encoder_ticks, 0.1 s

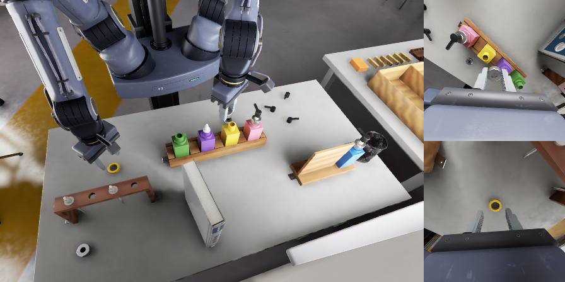R joints 2 31 -21 115 -17 30 -39, 391 -320 69, 0 0 -100, 55 -83 0, 50. L joints -36 39 -15 91 -11 60 59, 465 38 203, 0 1 -100, 48 -88 -1, 30. Torso joints 541. Base. Camera 825 -215 693, -48 28 -83, 44 90 5
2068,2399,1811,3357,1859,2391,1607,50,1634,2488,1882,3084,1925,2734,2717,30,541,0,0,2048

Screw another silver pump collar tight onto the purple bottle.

2085,2425,1812,3356,1858,2359,1603,50,1588,2536,1864,3065,1958,2715,2861,20,541,0,0,2048
